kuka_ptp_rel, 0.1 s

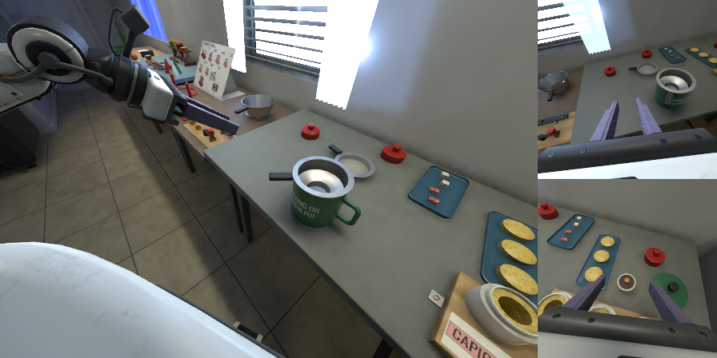R joints -25 53 55 142 -122 95 30, 373 -470 104, 65 -20 -73, -29 -96 0, 100. L joints 78 93 -55 129 -80 55 7, 459 276 214, 67 -43 -61, -54 -84 0, 39. Torso joints 261. Base. Camera 145 33 414, 65 29 -70, 40 -91 0

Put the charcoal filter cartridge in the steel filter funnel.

R: PTP_REL {A1 0.00, A2 0.03, A3 -0.05, A4 -0.03, A5 -0.02, A6 -0.03, A7 0.01}
L: PTP_REL {A1 -0.03, A2 0.06, A3 0.06, A4 -0.09, A5 -0.22, A6 0.10, A7 0.30}
